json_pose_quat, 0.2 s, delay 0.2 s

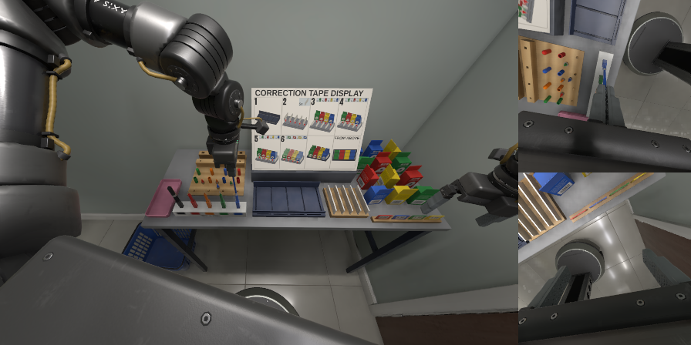R 445 -385 210, 0 0 -100, 0 -100 0, 110. L 410 180 234, 0 0 -100, -96 -27 0, 1. Camera 125 21 598, 63 18 -76, 27 -96 0
{"right": {"position": [0.445, -0.385, 0.210], "rotation": [0.000, 1.000, 0.000, 0.000], "gripper": 0.110}, "left": {"position": [0.410, 0.180, 0.234], "rotation": [0.001, 0.795, -0.606, -0.001], "gripper": 0.001}}

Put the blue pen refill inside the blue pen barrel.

{"left": {"position": [0.410, 0.180, 0.220], "rotation": [0.000, 0.795, -0.606, -0.001], "gripper": 0.000}}
